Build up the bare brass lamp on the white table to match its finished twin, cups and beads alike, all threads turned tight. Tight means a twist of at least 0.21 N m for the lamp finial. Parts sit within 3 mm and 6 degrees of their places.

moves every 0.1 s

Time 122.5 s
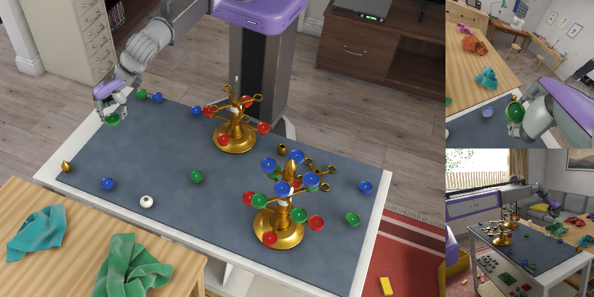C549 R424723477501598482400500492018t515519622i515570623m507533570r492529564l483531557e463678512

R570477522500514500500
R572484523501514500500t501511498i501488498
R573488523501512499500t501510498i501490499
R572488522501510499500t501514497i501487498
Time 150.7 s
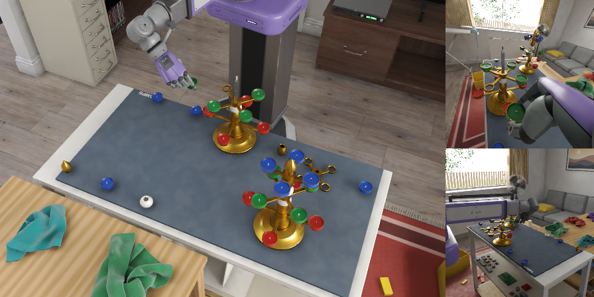C549 R478735527544587523546500411018t516518622i515569623m507533570r492529564l483531557e455695558

R568476498500482499500
R563487500500483499500
R555499500500485499500
R539508498500488499500
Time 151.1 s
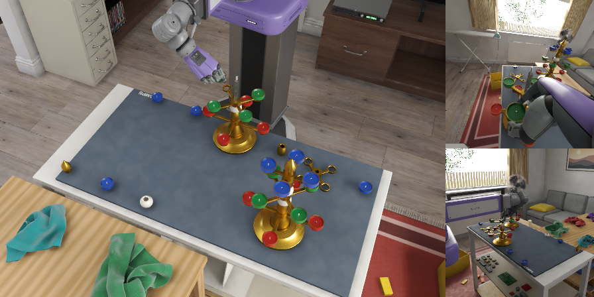C549 R501731528537587532564501423018t516518622i515569623m507533570r492529564l483531557e472690552

R523511497500492498500
R510509497
hold
R501503498
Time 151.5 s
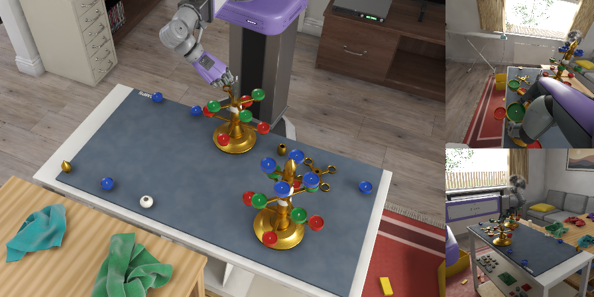C549 R505733528537587534568500426018t516518622i515569623m507533570r492529564l483531557e477693549

hold
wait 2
R501506498
R501509497
R501512497
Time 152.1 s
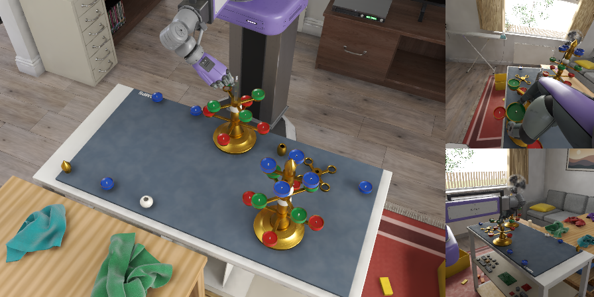C549 R505735528537586534567500426018t516518622i515569623m507533570r492529564l483531557e477694549

R501512497
R501512498
R501511499499500501500
R500508499
